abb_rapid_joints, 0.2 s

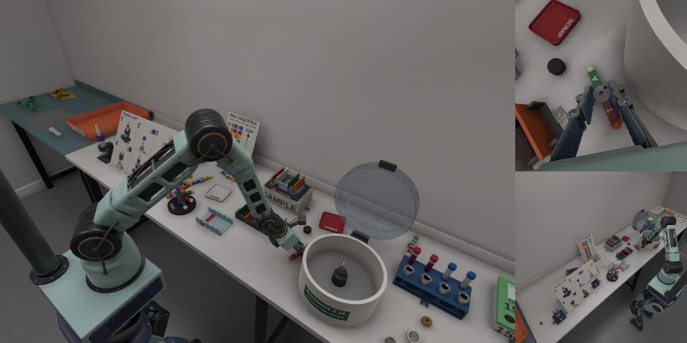R joints 38 46 5 115 -1 -16 -7, 530 -321 847, 51 -28 -81, -48 -88 1, 28. Torso joints 389. Base. Camera -128 -575 1687, 66 47 -58, 59 -81 2
MoveAbsJ [38.5,45.5,5.3,114.8,-0.8,-15.7,-6.5], vmax, fine, tool0;
g_MoveTo 28.4;
Set_torso [388.9];
Set_base [0.0,0.0,0.0];

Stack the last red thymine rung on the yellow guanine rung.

MoveAbsJ [38.3,44.1,5.2,115.5,-0.6,-15.0,-6.4], vmax, fine, tool0;
g_MoveTo 18.7;
Set_base [0.1,-0.1,0.0];
